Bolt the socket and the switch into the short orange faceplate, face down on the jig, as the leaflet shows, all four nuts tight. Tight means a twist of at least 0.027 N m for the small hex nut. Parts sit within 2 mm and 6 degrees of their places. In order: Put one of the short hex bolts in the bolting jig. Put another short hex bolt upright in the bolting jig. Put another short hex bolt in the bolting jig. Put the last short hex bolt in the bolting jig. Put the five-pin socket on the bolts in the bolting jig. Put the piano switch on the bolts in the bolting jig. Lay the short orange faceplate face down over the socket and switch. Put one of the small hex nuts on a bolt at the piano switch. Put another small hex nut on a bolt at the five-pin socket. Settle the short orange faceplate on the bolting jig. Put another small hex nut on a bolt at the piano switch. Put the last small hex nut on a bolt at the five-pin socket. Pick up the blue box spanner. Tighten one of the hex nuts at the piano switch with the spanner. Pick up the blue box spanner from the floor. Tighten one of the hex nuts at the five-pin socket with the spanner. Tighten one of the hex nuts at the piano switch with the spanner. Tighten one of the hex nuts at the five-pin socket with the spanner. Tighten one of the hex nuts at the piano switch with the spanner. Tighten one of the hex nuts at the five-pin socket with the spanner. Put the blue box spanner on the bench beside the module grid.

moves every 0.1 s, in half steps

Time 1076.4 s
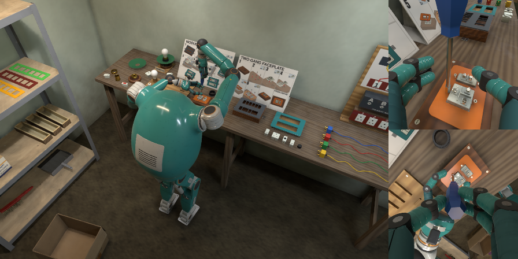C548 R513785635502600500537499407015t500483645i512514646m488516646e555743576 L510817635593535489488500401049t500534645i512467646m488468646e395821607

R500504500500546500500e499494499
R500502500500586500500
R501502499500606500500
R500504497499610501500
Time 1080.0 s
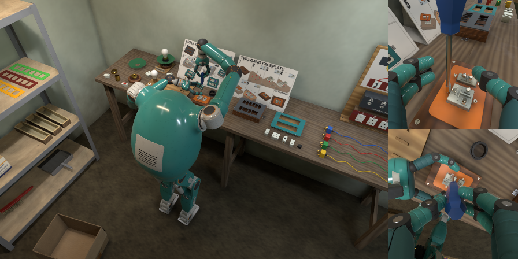C548 R513784635500600502599500514015t500483645i512514646m488516646e556737574 L510817635593535489488500401049t500534645i512467646m488468646e395821606

R499500499501390499500
R499498499501390499500e503504500
R500500500499390499500
R500500500499390499500
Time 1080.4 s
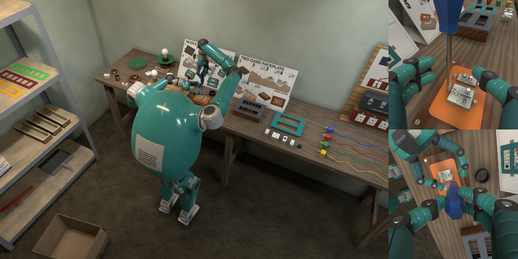C548 R513784635498600502557499582015t500483645i512514646m488516646e557739574 L510817635593535489488500401049t500534645i512467646m488468646e395821606

R499502499500390500500e501506501
R499500499501390499500
R501498499501388499500
R501498499499390499500
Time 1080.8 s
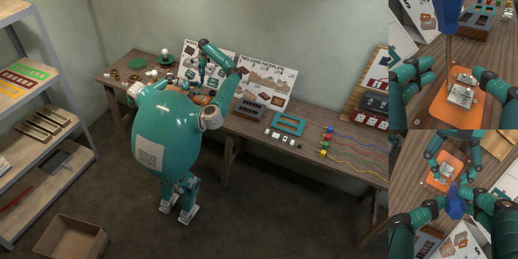C548 R513784635497600501478499597015t500483645i512514646m488516646e557740574 L510817635593535489488500401049t500534645i512467646m488468646e395821607

R500500500499390499500e493500502
R499502499499390499500
R501500499500390500500
R503502500500390500500
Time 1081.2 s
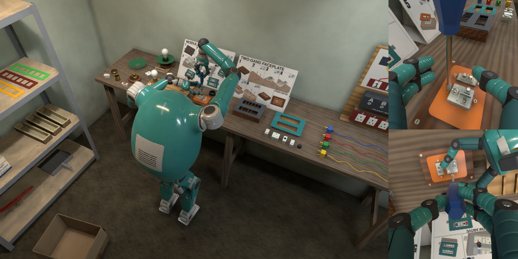C548 R513784634497600498413499550015t500483645i512514646m488516646e555741575 L510817635593535489488500401049t500534645i512467646m488468646e395820606

R503500500501390499500e497498503
R500500500501388499500
R500498500499388499500
R500498500499390499500
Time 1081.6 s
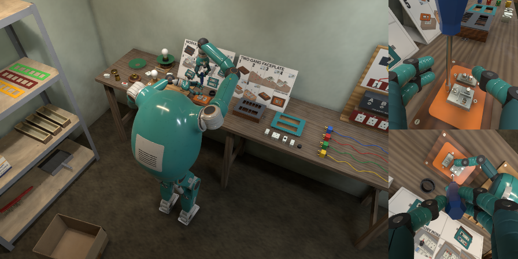C548 R513784634500600497405499469015t500483645i512514646m488516646e554741576 L510817635593535489488500401049t500534645i512467646m488468646e395821606

R501500501501390499500
R501502501501390499500e500498500
R501500501499390499500
R500498500499390499500
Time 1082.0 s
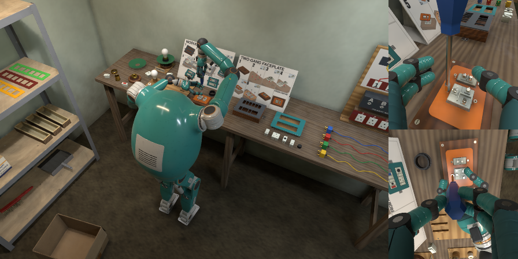C548 R513784635502600498458499409015t500483645i512514646m488516646e554741576 L510817635593535489488500401049t500534645i512467646m488468646e395821606

R500500500500390500500
R501500501501390499500e504498498
R500500503501398499500
R499498501500436500500
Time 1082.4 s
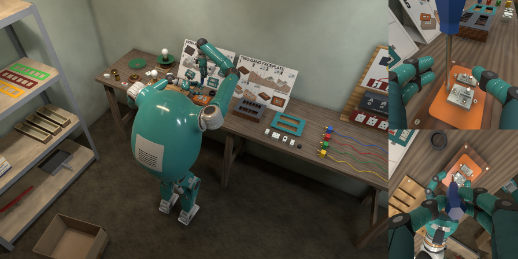C548 R513784635502600500533499405015t500483645i512514646m488516646e554742576 L510817635593535489488500401049t500534645i512467646m488468646e395821607

R499500499500476500500
R500500500500496500500
hold
hold
R499502499
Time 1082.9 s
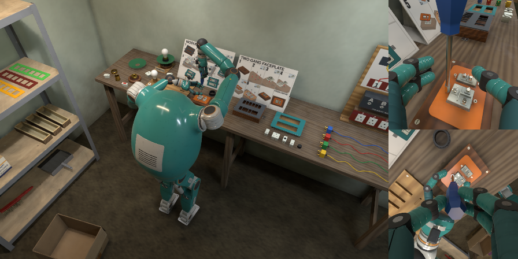C548 R513784635502600500537499407015t500483645i512514646m488516646e554742576 L510817635593535489488500401049t500534645i512467646m488468646e395821607

R500504497
R501506499
R500506500500508500500
R500504500499546501500
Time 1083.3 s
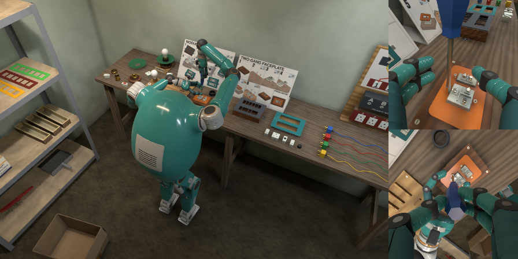C548 R513785635502600500535499406015t500483645i512514646m488516646e555743576 L510817635593535489488500401049t500534645i512467646m488468646e395821607

R500504500499586501500
R501504499500606500500e497496500
R500502497500612500500
R500502497499612501500
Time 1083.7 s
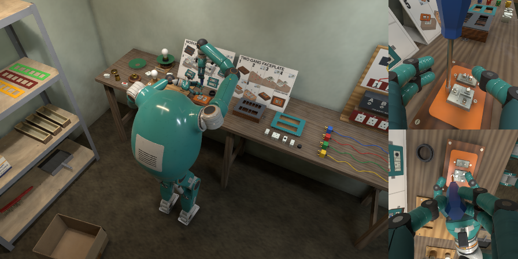C548 R513785634502600498464499407015t500484645i512514646m488516646e554742576 L510817635593534489488500401049t500534645i512467646m488468646e395820606

R500504500499610501500e503500500
R500502500500610500500
R500502500500612500500
R499502499501612501500
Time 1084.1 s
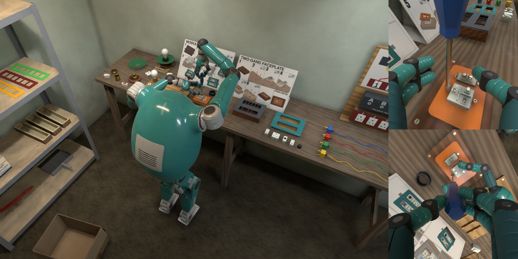C548 R513785634500600497407499464015t500484645i512514646m488516646e555742576 L510817635593535489488500401049t500534645i512467646m488468646e395821607

R499502499500610503500e506496497
R497502500499610501500
R499502501500610500500
R499504501500610500500
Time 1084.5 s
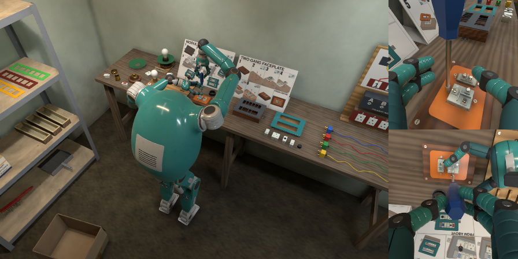C548 R512785634498600498410499544015t500484645i512514646m488516646e556742575 L510817635593535489488500401049t500534645i512467646m488468646e395821606

R500502500500610503500e507496496
R499502501500610503500
R500502503500610500500
R500502503500610500500
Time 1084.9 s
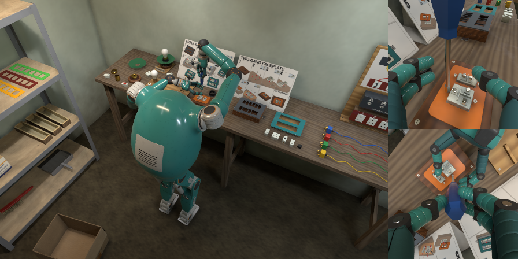C548 R512785635497600501472499596015t500484645i512514646m488516646e556741574 L510817635593535489488500401049t500534645i512467646m488468646e395820606

R500502500500610500500e504492498
R501502501500610503500
R501502501500610503500
R501502501500610500500e499490499
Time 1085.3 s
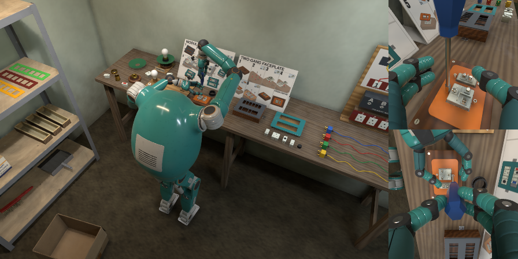C548 R512785635498600502552499586015t500484645i512514646m488516646e557740574 L510817635593535489488500401049t500534645i512467646m488468646e395821607

R501502501500610500500
R501502501500612500500
R501502501500612500500
R501502501501610501500e496490499
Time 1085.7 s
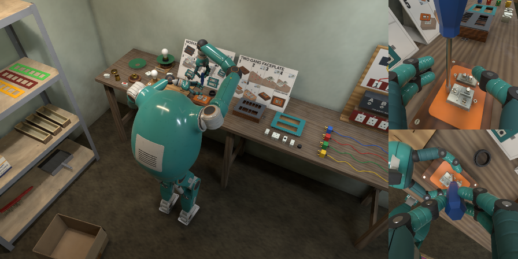C548 R513785635501600502598499519015t500484645i512514646m488516646e556738574 L510817635593535489488500401049t500534645i512467646m488468646e395821607

R501502501501602501500
R501502499500564500500
R500502500499522501500
R500502500
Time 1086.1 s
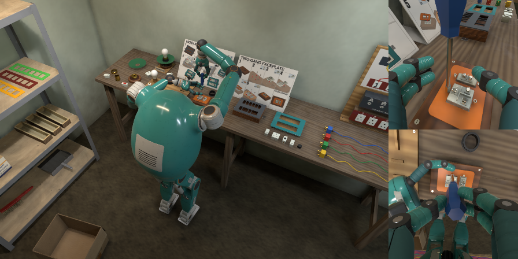C548 R513785635502600502596499471015t500484645i512514646m488516646e556737574 L510817635593535489488500401049t500534645i512467646m488468646e395821606

R500502500500500500500
hold
hold
R500498500
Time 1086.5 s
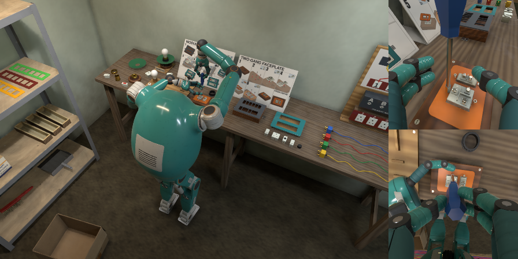C548 R513785635502600502595499470015t500484645i512514646m488516646e556737574 L510817635593535489488500401049t500534645i512467646m488468646e395821606

R500494500500490500500
R500494500500452500500
R499496501500412500500
R497500500500394500500e504502498
